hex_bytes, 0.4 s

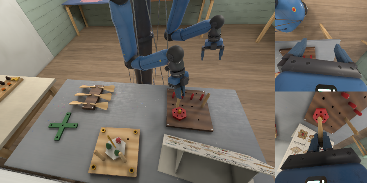R 184 538 425, 21 94 -28, 81 -1 59, 17. L 458 548 744, 15 98 -13, 94 -18 -30, 94. Base. Camera 721, -6 76 65, 100 8 0

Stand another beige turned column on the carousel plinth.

93A3587AE800800800FFF800800800800800800000800800800
